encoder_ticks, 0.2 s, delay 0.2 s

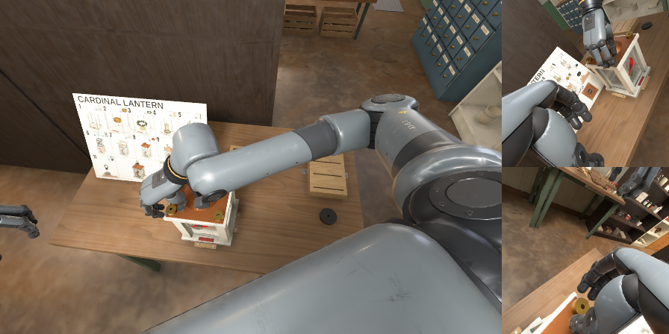R joints 49 45 -73 128 49 -54 16, 388 66 1074, 0 -1 -100, 22 98 -1, 30, tips 17 24 124, 26 70 125, 6 70 125, -13 40 65. L joints 93 124 -122 120 -47 45 104, 385 328 1168, 0 1 -100, -50 87 1, 45, tips 17 -16 123, 26 -77 125, 6 -77 125, -13 -40 66. Torso joints 854. Base. Head -23 57. Camera 114 -28 1595, 50 -21 -84, -39 -92 0
2608,2565,1212,3507,2606,1429,2225,30,17,24,124,26,70,125,6,70,125,-13,40,65,3111,3454,664,3413,1518,2562,3231,45,17,-16,123,26,-77,125,6,-77,125,-13,-40,66,854,0,0,2048,1786,2700

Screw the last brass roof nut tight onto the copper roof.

2759,2504,1234,3329,3160,1343,1492,30,17,24,124,25,70,125,6,71,124,-13,40,67,3111,3456,666,3414,1517,2565,3233,45,17,-16,123,27,-77,125,6,-77,125,-13,-40,66,853,0,0,2048,1787,2700
